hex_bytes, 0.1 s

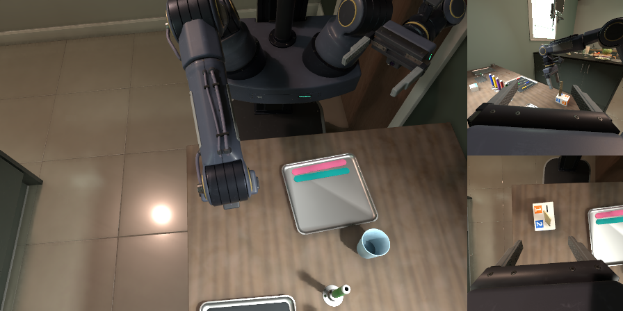R -48 737 295, -4 94 34, 99 0 14, 94. L 248 557 465, -75 7 -66, -65 7 75, 110. Camera 857, -5 89 46, 100 5 0

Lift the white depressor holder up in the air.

7FC7FC81E80C811804254800800800800800800000
